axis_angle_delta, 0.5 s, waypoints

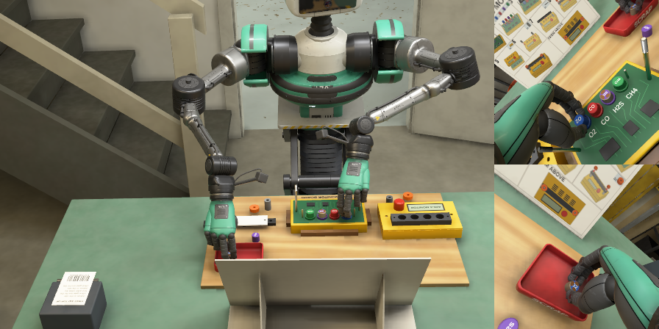R 706 -249 37, 1 2 -100, 100 0 1, 12, tips 15 31 124, 24 57 125, 6 58 126, -10 43 56, -22 42 51. L 564 49 66, 0 0 -100, -97 25 0, 12, tips 15 -33 124, 23 -60 125, 7 -60 125, -10 -43 56, -22 -42 50. Base. Camera 2077 -64 1151, -85 -8 -53, -6 100 -6

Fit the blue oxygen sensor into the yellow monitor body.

right position: 0.0 0.0 0.0; rotation: 0.27 0.96 0.09 0.1; gripper: 0.0; thumb: 0.0 0.1 0.0; index: 0.0 -0.1 -0.1; middle: 0.0 0.0 0.0; ring: 0.0 0.0 -0.1; little: 0.1 -0.1 0.0
left position: 0.0 0.0 -0.3; rotation: 0.65 0.76 -0.09 0.1; gripper: 0.0; thumb: 0.0 -0.2 0.0; index: 0.0 0.0 0.0; middle: 0.0 0.0 0.0; ring: 0.0 0.1 0.0; little: 0.0 0.0 0.0
base: 0.0 0.0 0.0
